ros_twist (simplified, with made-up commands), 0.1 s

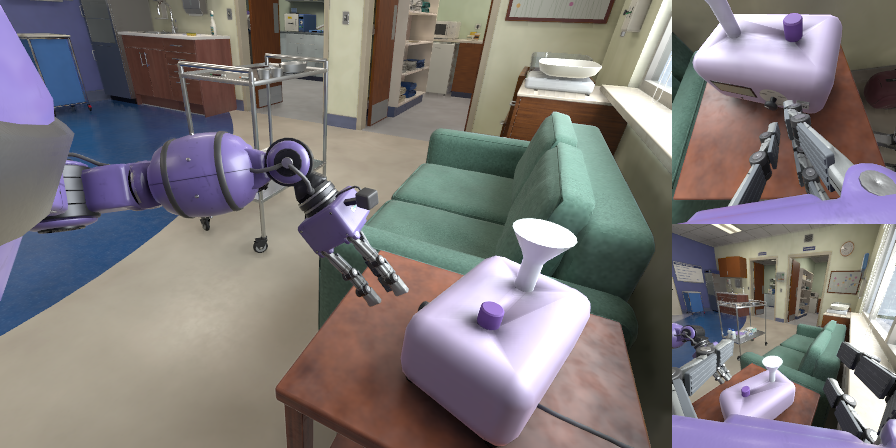R 534 -253 422, 71 70 -7, 69 -71 -15, 128. L 559 130 115, 25 -62 -74, -92 -38 0, 14. Camera 164 -116 486, 64 58 -49, 68 -73 3

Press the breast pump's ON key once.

right_twist: {linear: {x: 0.000, y: 0.000, z: 0.000}, angular: {x: 0.00, y: 0.00, z: 0.00}}
right_gripper: {position: 0.128}
left_twist: {linear: {x: -0.032, y: 0.006, z: -0.127}, angular: {x: 0.00, y: 0.00, z: 0.00}}
left_gripper: {position: 0.014}
